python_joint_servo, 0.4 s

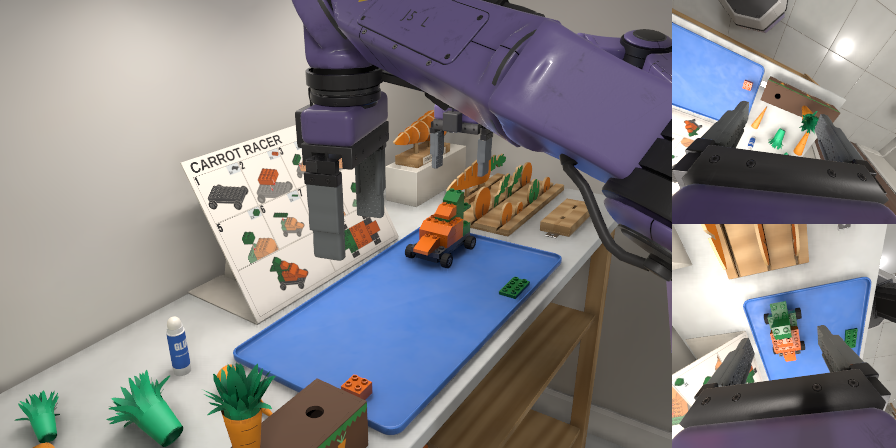R joints 128 66 59 100 -39 -112 -9, 493 -360 176, 0 0 -100, -97 24 0, 90. L joints 156 54 48 99 -9 -126 79, 445 301 329, 0 0 -100, 0 100 0, 94. Torso joints 657. Camera 217 820 574, 39 -83 -40, -91 -40 -5
right.servo_j([2.236, 1.160, 1.027, 1.748, -0.672, -1.956, -0.163])
right.gripper.move(0.090)
left.servo_j([2.728, 0.940, 0.838, 1.731, -0.166, -2.199, 1.386])
left.gripper.move(0.094)
torso.move(0.657)

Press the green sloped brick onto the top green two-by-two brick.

right.servo_j([2.366, 1.234, 1.006, 1.753, -0.561, -2.133, -0.120])
left.servo_j([2.727, 0.940, 0.838, 1.731, -0.167, -2.199, 1.385])
